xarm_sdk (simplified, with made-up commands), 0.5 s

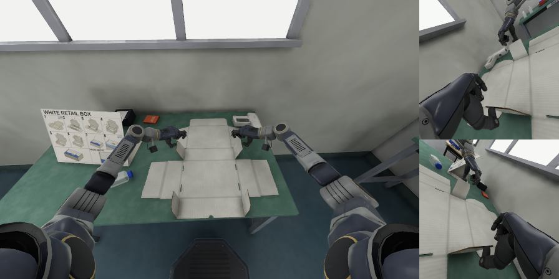R 626 -161 861, 19 30 -93, 47 80 36, 26, tips 17 20 105, 16 78 107, 6 44 74, -10 40 66, -22 39 59. L 619 166 862, 20 -30 -93, -52 77 -36, 26, tips 17 -19 106, 16 -77 107, 6 -44 75, -10 -40 66, -22 -39 60. Base. Head 0 48. Camera 109 0 1450, 67 0 -74, 0 -100 0
right.set_servo_cartesian([625.6, -161.3, 861.1, 159.0, 0.6, 149.3])
right.set_gripper_position(227)
right.move_thumb(17.0, 19.9, 105.3)
right.move_index(16.0, 77.5, 107.4)
right.move_middle(6.3, 43.6, 74.4)
right.move_ring(-10.0, 40.1, 66.2)
right.move_little(-21.7, 39.4, 59.4)
left.set_servo_cartesian([618.8, 165.6, 861.8, -158.6, 0.1, -146.2])
left.set_gripper_position(229)
left.move_thumb(17.2, -19.4, 105.5)
left.move_index(16.0, -77.0, 107.4)
left.move_middle(6.1, -43.6, 74.6)
left.move_ring(-9.9, -40.2, 65.8)
left.move_little(-21.6, -38.8, 60.0)
base.move(0.0, 0.0, 0.0)
head.move(0.0, 48.1)

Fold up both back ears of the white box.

right.set_servo_cartesian([624.1, -87.6, 827.6, 154.7, 0.5, 149.4])
right.set_gripper_position(266)
right.move_thumb(17.7, 15.8, 107.1)
right.move_index(15.5, 77.1, 107.2)
right.move_middle(6.2, 43.7, 73.9)
right.move_ring(-10.1, 40.1, 66.7)
right.move_little(-21.5, 39.5, 59.4)
left.set_servo_cartesian([621.4, 93.2, 829.9, -154.4, 0.1, -146.3])
left.set_gripper_position(270)
left.move_thumb(17.5, -15.0, 106.9)
left.move_index(15.9, -77.0, 107.4)
left.move_middle(6.2, -43.6, 74.3)
left.move_ring(-10.7, -40.3, 66.3)
left.move_little(-21.3, -38.8, 60.1)
base.move(0.3, 0.0, 0.0)
